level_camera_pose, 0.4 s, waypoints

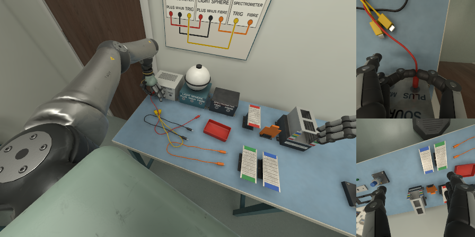R 459 306 151, 0 100 0, -84 0 55, 126, tips 0 -75 145, 23 74 147, 0 74 147, -23 74 147. L -173 582 661, 1 99 -14, -92 7 38, 0, tips 0 11 129, 23 -78 145, 0 -6 131, -23 -78 145. Base. Head 33 51. Camera 1476, 0 78 62, 100 0 0
R615576288500600500416500555126t500500500i500500500m500500500r500500500 L457645415501599486408507538000t500500500i500500500m500500500r500500500 B500500500 E500500

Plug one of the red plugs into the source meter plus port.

L457645416504600492408507539000t500492495m500513492
